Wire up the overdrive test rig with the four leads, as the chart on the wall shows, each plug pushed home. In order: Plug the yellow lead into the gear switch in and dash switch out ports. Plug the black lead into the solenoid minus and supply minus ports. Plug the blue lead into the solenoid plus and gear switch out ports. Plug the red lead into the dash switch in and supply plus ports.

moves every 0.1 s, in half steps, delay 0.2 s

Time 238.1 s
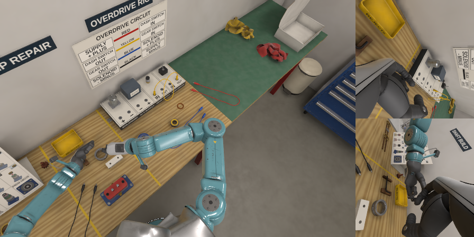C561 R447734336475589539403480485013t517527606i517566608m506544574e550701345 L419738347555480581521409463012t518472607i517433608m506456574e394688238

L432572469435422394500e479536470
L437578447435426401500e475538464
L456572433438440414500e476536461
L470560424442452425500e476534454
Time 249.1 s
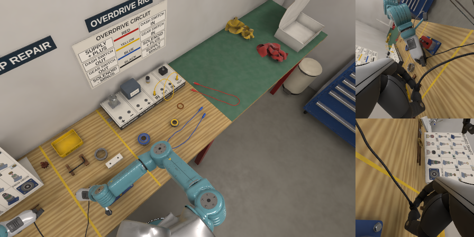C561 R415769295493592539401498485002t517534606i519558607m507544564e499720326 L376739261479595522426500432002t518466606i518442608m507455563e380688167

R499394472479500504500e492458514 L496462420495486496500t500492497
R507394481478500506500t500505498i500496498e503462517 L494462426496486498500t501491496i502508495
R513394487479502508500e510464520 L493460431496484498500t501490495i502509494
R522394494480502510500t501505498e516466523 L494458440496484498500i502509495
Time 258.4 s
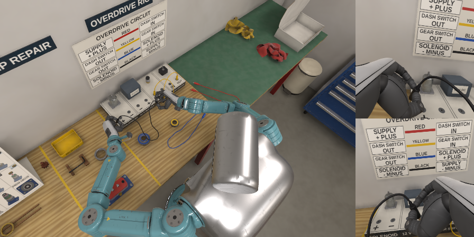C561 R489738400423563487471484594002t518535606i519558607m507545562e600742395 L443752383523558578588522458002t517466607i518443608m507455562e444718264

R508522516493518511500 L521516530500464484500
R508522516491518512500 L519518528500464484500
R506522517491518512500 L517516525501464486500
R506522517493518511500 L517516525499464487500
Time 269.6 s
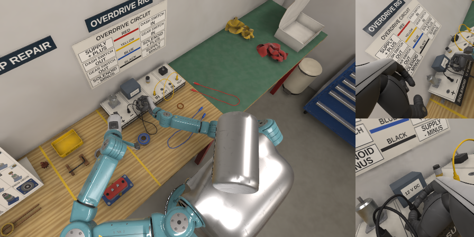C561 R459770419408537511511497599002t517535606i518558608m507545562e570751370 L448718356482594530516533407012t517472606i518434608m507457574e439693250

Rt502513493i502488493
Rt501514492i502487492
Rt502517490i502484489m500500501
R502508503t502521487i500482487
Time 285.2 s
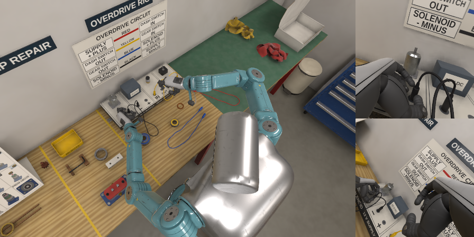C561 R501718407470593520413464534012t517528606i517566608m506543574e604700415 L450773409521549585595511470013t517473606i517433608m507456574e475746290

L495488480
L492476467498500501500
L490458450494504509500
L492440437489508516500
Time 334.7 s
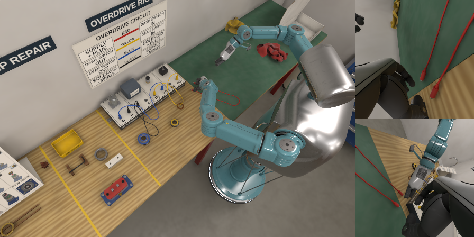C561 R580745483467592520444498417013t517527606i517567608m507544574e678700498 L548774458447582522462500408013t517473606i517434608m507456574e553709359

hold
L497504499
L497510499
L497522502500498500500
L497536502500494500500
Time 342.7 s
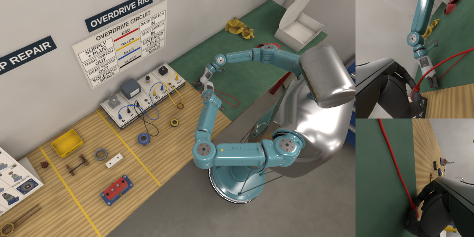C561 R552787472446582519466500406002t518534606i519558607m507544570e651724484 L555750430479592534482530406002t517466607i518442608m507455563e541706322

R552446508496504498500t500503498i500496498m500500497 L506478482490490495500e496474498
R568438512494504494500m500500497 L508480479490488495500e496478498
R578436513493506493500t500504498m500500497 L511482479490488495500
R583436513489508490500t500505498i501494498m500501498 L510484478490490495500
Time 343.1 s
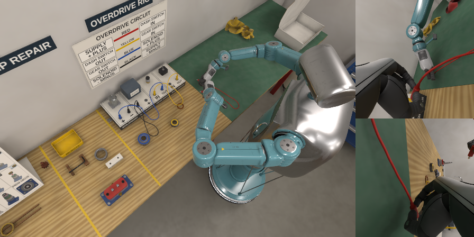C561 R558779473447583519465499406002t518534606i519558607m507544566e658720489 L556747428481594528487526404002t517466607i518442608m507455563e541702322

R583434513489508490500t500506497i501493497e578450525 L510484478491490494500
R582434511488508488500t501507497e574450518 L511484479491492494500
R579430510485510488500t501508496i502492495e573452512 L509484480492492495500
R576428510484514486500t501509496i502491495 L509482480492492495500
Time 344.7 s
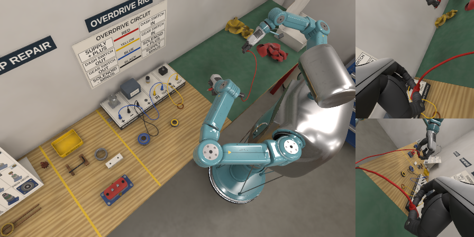C561 R610711477479597510423490437002t518534606i521557608m507545563e705688495 L559717412487598514514516402002t517466607i518442608m507455563e540684315

R519454500501508502500 L496458490512500500500
R513476502t500505498 L499478494
R506492499
R502498499
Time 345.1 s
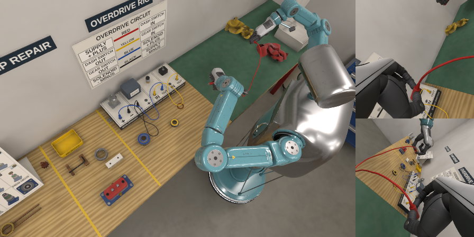C561 R615696476478597514417489446002t519534606i519557608m507545562e706686494 L557703410487596524515526405002t517466607i518442608m507455563e542680308

hold
hold
hold
Lt501496498i501505496
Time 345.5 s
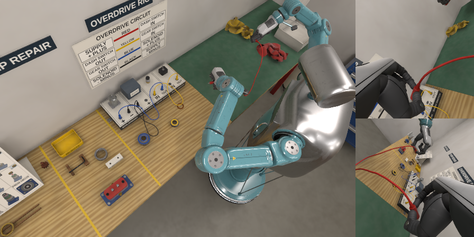C561 R615695476478597514417489446002t518534606i519557608m507545562e706685494 L557702410487596525515526405002t517466607i518442608m507455563e542680308

hold
hold
hold
hold
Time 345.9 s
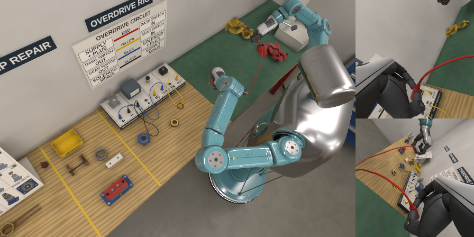C561 R615695476478597514417489445002t518534606i519557608m507545562e706685494 L557703410487596524515526405002t518466607i518442607m507455563e542680308

B501503498
B503511494
B505523488
B508534481
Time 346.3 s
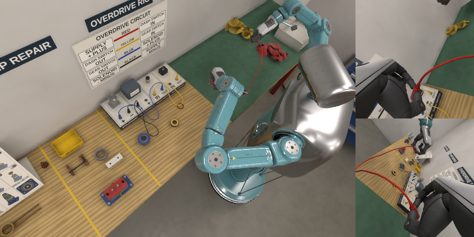C561 R615695476478597514417489446002t518534606i519557608m507545562e705685494 L557703410487596524515526405002t518466606i518442607m507455563e541680308

B511544475
B513552471
B514558468
B515561466
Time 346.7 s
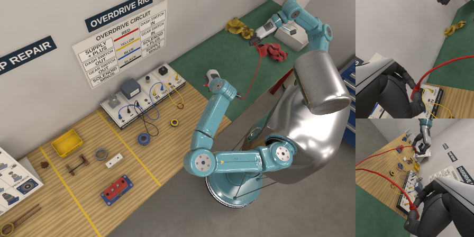C561 R611695468479597515414489450002t518534606i519557608m507545562e702685481 L549702406489596525510526404002t518466606i518442607m507455563e528680305

B516561465
B516559466
B514556468
B512550472
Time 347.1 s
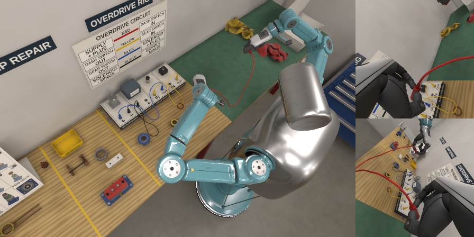C561 R602695454481597517409489459002t518534606i519557608m507545562e694685458 L534703398491596526500526404002t518466606i518442607m507455563e503680300

B510542476
B508532482
B505521488
B502509495
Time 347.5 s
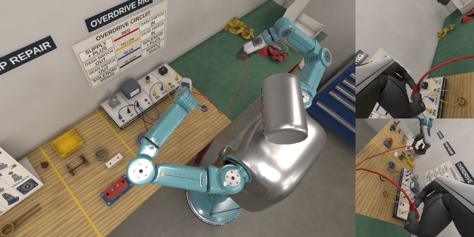C561 R592695442483597519406489468002t518534606i519557608m507545562e684685436 L519703393494596527491526404002t518466606i518442607m507455563e477680298

hold
hold
hold
hold
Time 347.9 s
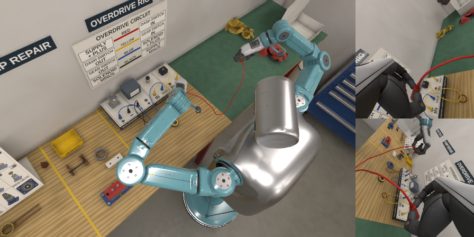C561 R591695440483597519405489470002t518534606i519557608m507545562e683685434 L517703392494596527489526404002t518466606i518442607m507455563e475680298

hold
hold
hold
hold
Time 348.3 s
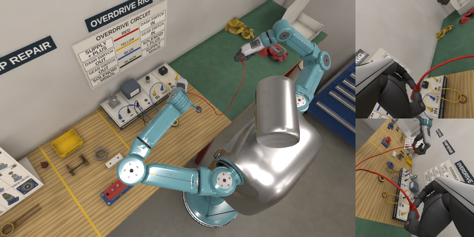C561 R591695441483597519405489469002t518534606i519557608m507545562e683685434 L517703393494596527489526404002t518466606i518442607m507455563e475680298

R492504502498504501500 L496504500503498498500t499495498i501505498
R484510505495508503500t500506497i501494496 L491508501506494494500t499494497i501506497
R466520509489514509500t500507497 L483518503510488489500
R450528514486520511500 L476524507514482484500t500493497i501507496
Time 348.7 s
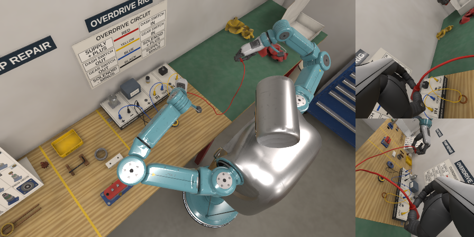C561 R590695441483597519405489471002t518534606i519557608m507545562e683686434 L517703393495596528490527404002t518466606i518442607m507455563e475680298

R435538521482524513500 L472530512517480482500
R424544525481528514500t501508497i502492496 L469532514519478481500
R417546530482530516500i501493496 L469532514518478480500
R415548529482530516500t500509496i501491495 L469530514516478481500
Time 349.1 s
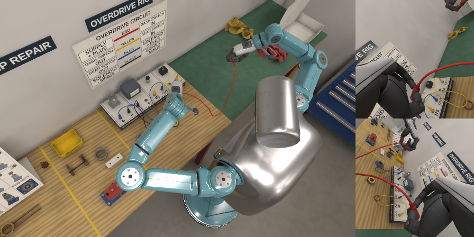C561 R581701443478597512403480485002t518534606i519557608m507545562e679687436 L512707394501593536504536407002t517466606i518442608m507455563e474686294

R415548529482530516500t501510495i502490494 L472530515516478481500
R416548528482532516500t501512494i502489493 L472530515516478481500
R418546527483532515500t501513493i502488492 L473528514515478482500
R420544526484532517500t501514492i502486491 L472528512515478482500
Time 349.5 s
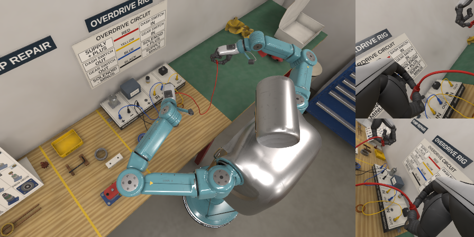C561 R563711449470595504405469509002t518534607i519557608m507545562e670692442 L506714398507588548524545414002t517466606i518442608m507455563e474696290

R425544523484532517500e445528513 L474526511515478482500
R428542521484532517500 L476528510513478483500
R433538520484532517500 L479526508511478484500
R436538518484532517500 L479526508511478484500
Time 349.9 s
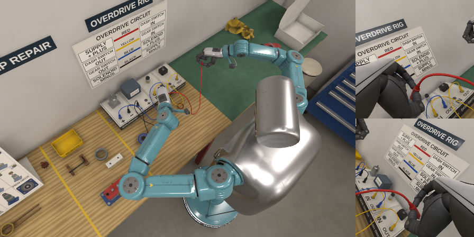C561 R544721455459591500415462537001t518535606i520557608m507545562e655700446 L500720402510580559546549426002t517466606i518442608m507455563e476706289

R442536517486534516500 L480524505511478484500
R447534514486534516500 L480524503511478484500e509530499
R452530510486534516500 L482522502512478485500
R456528508487532517500 L482522502512478485500
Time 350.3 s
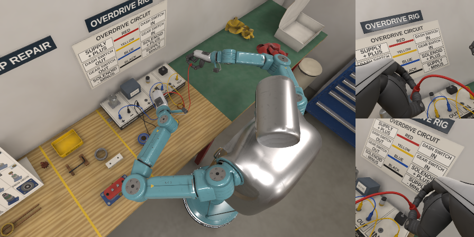C561 R532728458450587500429459557001t518535606i520557608m507545562e646707446 L496724403510574566561548437002t517466606i518442608m507455563e478712289

R460526508487532517500 L484522500509480485500
R465526505487534517500t502512494i502488492 L486522499509480485500
R469522503487534517500t502513493i502487491 L485522498511478487500
R473522502487532517500t502512494i503488493e459540476 L485522498511478487500
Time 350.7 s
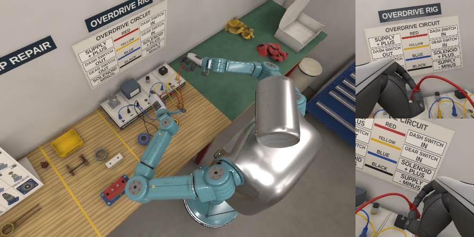C561 R522734460441580505449458575001t518535606i520557608m507545562e636718443 L492729404507568573575545451002t517466606i518442608m507455563e480719289

R477520500490532518500t501511495i502489494 L485520498508480486500
R481520500490532518500t500506497i501493496 L486520497508480486500
R483516499488532519500t500507497 L488520496509478488500
R486516497488532519500t500506497 L488518496509478488500e512522509
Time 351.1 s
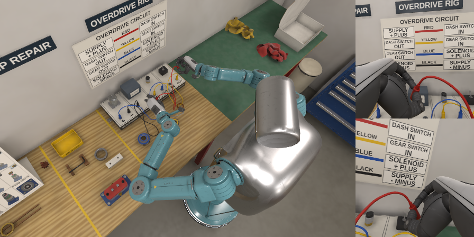C561 R515739461432572514477461589001t519534607i518557608m507545562e625730435 L489734403502562579587538468002t517466606i518442608m507455563e484727290

R488516496490532518500 L488518496509480488500
R491516496490532518500 L488518496507480489500
R491514496488530519500e464520468 L490518495507480489500
R492514495488530519500e465518470 L490518495507480489500
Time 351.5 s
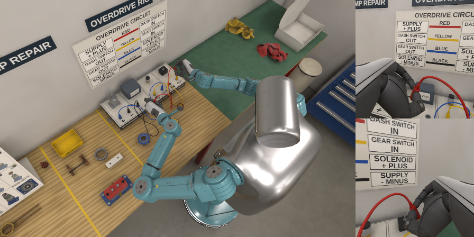C561 R512742461427564524503468595002t518534607i518557608m507545562e617737428 L486737403495557582594531484002t517466606i518442608m507455563e487732292

R495512496488530519500e464518468 L489518497507480489500
R495514496489532521500e465516465 L488518496507480489500
R495514496489532521500 L489516497509480488500
R497514495489530521500 L489516497508480490500
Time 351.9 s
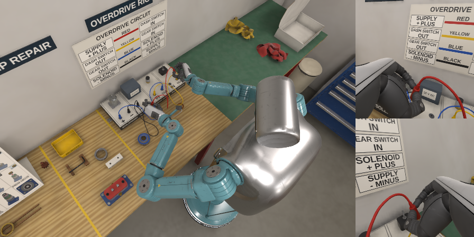C561 R511744460425557534525477594002t518534607i518557608m507545562e612740423 L483741402489554584597525497002t517466606i518442608m507455563e489735294

R498514497489530521500 L490518499508480490500
R496514498490528518500 L489518497507480489500
R497516499493520511500 L487518498507478489500
R496516500497510507500 L488518500510478489500e516514523
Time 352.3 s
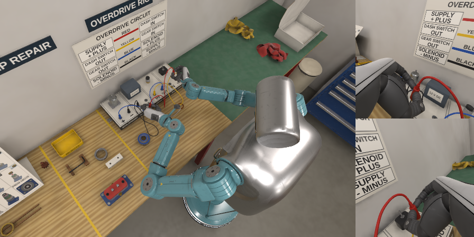C561 R511746460426549546548490587002t518534607i518557608m507545562e604742416 L481744401481550584598517513002t517466606i518442608m507455563e493740296

R497514502 L492516502506482491500
R497510502 L494508501503488493500
L496504500502494496500
hold
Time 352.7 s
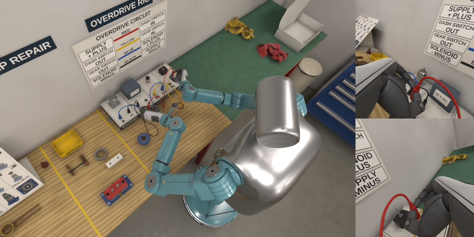C561 R510749460428546552557496582002t518534607i518557608m507545562e601742412 L478748401472547584596508528002t517466606i518442608m507455563e496743300

hold
hold
R498506501
R496516500501500502500
R496530500503498505500
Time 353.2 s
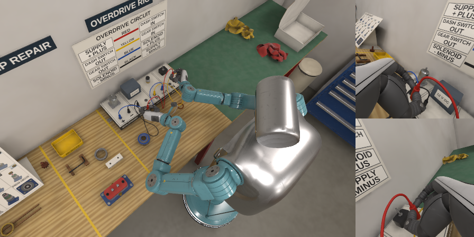C561 R510750461428546552557496582002t518534607i518557608m507545562e601742412 L478748401471547583595506530002t517466606i518442608m507455563e497743301

R498542501507498507500
R502552499507500507500
R500556500505500509500
R493550504e493500493
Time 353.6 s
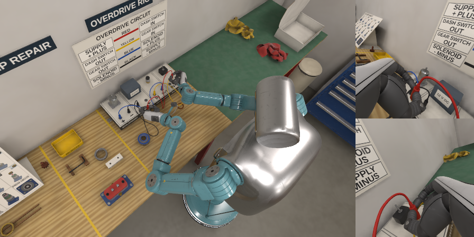C561 R509756461426542552556495583002t518534607i518557608m507545562e601744410 L478748401471547583595506530002t517466606i518442608m507455563e497743301

R489542509
R489532509t500507497
R493526504t499506497
R497518502t500507497i501493497
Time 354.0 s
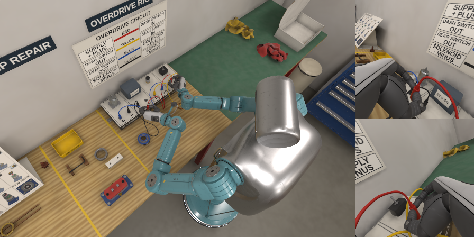C561 R508766462425538553556495583002t518534607i518557608m507545562e600745408 L478748401470547583595506530002t517466606i518442608m507455563e497743301

R498512501
R500510500
hold
R500506500t500509496i502492496
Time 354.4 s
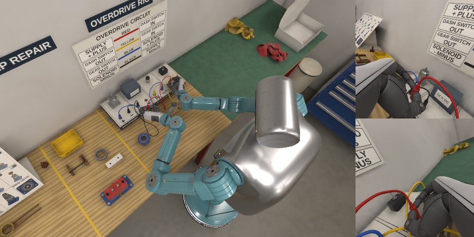C561 R507770462425538553556496583002t518534607i518557608m507545562e598744407 L478748401471547583595506530002t517466606i518442608m507455563e497743301

Rt500510495i502490495
Rt500512494i502489494
Rt501513493i502488493
Rt501514492i503486492
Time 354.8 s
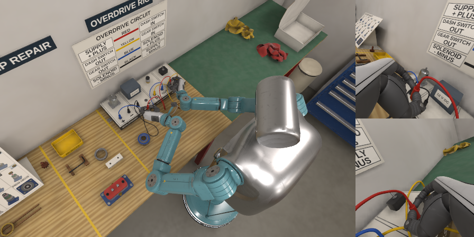C561 R507770462424538553556496583002t518534606i519557608m507545562e598744407 L478748401471547583595506530002t517466606i518442608m507455563e497743301

Rt501515492i503486491
R502508499502500499500t502521487i504481487m500500501
R502512499503500498500t502522486i504480486
R502518499504500495500i504480486
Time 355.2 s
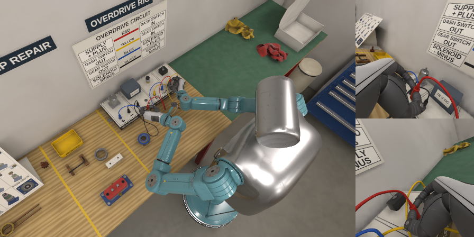C561 R507771462424538553556495583001t519535607i519557608m507545562e598744407 L478748401471547583595506530002t517466606i518442608m507455563e497743301

R503520501504500495500
R504522500504500495500
R504524500504502495500e494496499
R503526498504502495500e493494500
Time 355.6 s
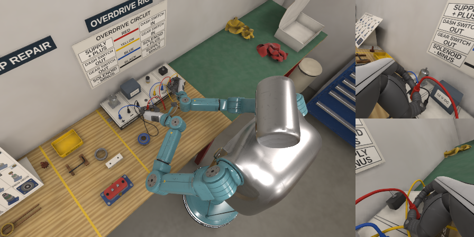C561 R507772462425538554556491583001t519535607i519557608m507545563e598744406 L478748401471547583595506530002t517466606i518442608m507455563e497743301

R506530499503500493500e494496499
R506532499503500493500e496500498
Re498502497
hold
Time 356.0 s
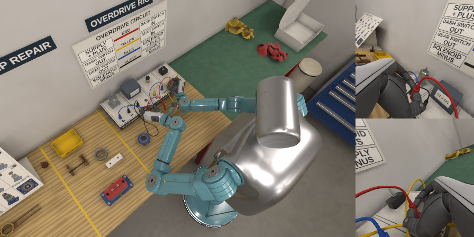C561 R507773462426537556555486582000t522536606i519557608m507545563e596743406 L478748401470547583595506530002t517466606i518442608m507455563e497743301

hold
hold
R506520499499500498500t498519488i504481487
R504514500500500500500t497517489i503482488
R503508498t497516490i503483489
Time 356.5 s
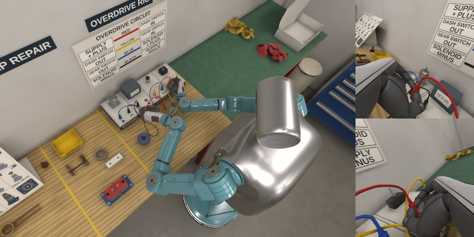C561 R507773462426537557555485582000t523536606i519557608m507545563e596742407 L478748401471547583595506530002t517466606i518442608m507455563e497743301

R502504499t498516491
R502502499t497511494i502488493m500500502
Rt496502498i500499497m500499507
R501504497502500499500t496495500i499506499m499500508
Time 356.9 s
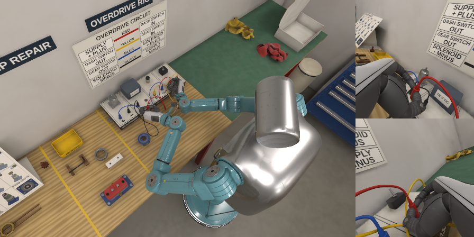C561 R507773462426537556555485582000t522536606i519557608m507545564e596743407 L478748401471547583595506530002t517466606i518442608m507455563e497743301

Rt496493500i499507499
Rt497493501i499506500m500500502
Rt497495501i499503501m500500502
R500500500t498496501i500500501m500500502
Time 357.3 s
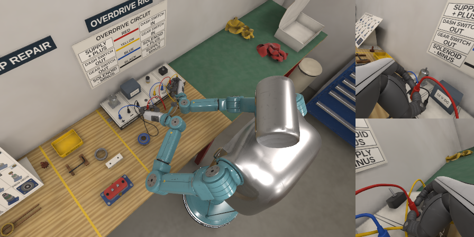C561 R507773462426537557555484582008t518531606i518563607m506544571e596743407 L478748401471547583595506530002t517466606i518442608m507455563e497743301

Ri500499500m500500502
hold
Rt499499500m500499501
hold
R499500498t499500500m500500501
R502498496 L501500502
R507496493 L499500503
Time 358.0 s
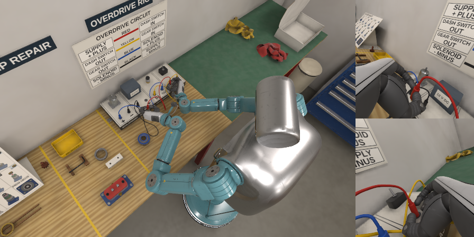C561 R507773462426537557555484582010t517529606i518565608m506543574e596743407 L478748401471547583595506530002t517466606i518442608m507455563e497743301

R516486488 L500500507499498498500
R525470483t500497500i500502500 L499502510
R537444480503492493500t500498500 L499504514498498497500
R544422480504482483500t501499500 L502504518498498497500
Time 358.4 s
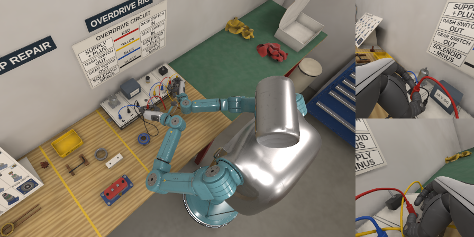C561 R510770459426537557555484582012t517528607i518565608m506544574e601745408 L477748403470547583595506531002t517466606i518442608m507455563e498743303

R543412483507476477500e574494560 L502504518496498498500
R538412486509474476500e564478562 L502506518496498498500
R530420488508472474500e554472558 L498506515498496497500
R527430490508472474500e549468552 L499504514
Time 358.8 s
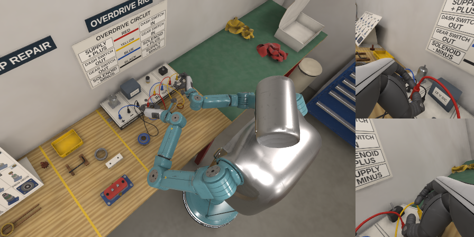C561 R518753455424545547539474588013t517527607i518566608m506544574e616745420 L478749406470550581595504532002t517466606i518442608m507455563e499743307

R522440494509472476500 L501504513499498498500
R519448493510470475500 L501502513497498499500
R517454494510470475500 L500502512
R516460495509472476500 L498500513499498498500
